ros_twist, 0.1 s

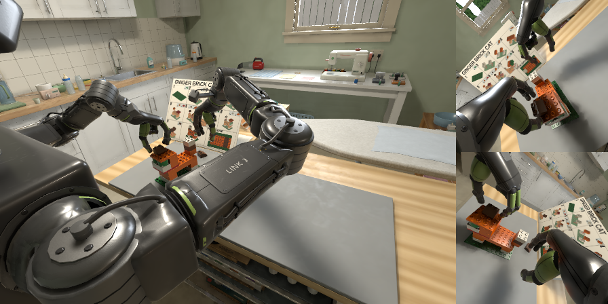R 540 29 160, -2 1 -100, 30 96 0, 50, tips 15 15 125, 23 79 126, 6 81 125, -10 40 66, -21 39 60. L 420 141 154, 4 -1 -100, -99 14 -4, 47, tips 15 -15 124, 23 -76 125, 6 -77 125, -10 -41 59, -22 -40 53. Base. Camera 0 -407 490, 72 47 -51, 52 -86 -6

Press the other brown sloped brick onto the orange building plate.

right_twist: {linear: {x: 0.120, y: 0.146, z: -0.116}, angular: {x: 0.06, y: -0.06, z: -0.27}}
right_gripper: {position: 0.046}
right_thumb: {thumb_x: 0.000, thumb_y: 0.020, thumb_z: 0.000}
right_index: {index_x: 0.000, index_y: 0.000, index_z: 0.000}
right_middle: {middle_x: 0.000, middle_y: 0.010, middle_z: 0.000}
right_ring: {ring_x: 0.000, ring_y: 0.000, ring_z: 0.000}
right_little: {little_x: 0.000, little_y: 0.000, little_z: 0.000}
left_twist: {linear: {x: -0.026, y: 0.143, z: 0.088}, angular: {x: 0.00, y: 0.00, z: 0.00}}
left_gripper: {position: 0.045}
left_thumb: {thumb_x: 0.000, thumb_y: 0.000, thumb_z: 0.000}
left_index: {index_x: 0.000, index_y: 0.000, index_z: 0.000}
left_middle: {middle_x: 0.000, middle_y: 0.000, middle_z: 0.000}
left_ring: {ring_x: 0.000, ring_y: 0.010, ring_z: 0.004}
left_little: {little_x: 0.000, little_y: 0.000, little_z: 0.000}
cmd_vel: {linear: {x: 0.000, y: 0.000}, angular: {z: 0.00}}
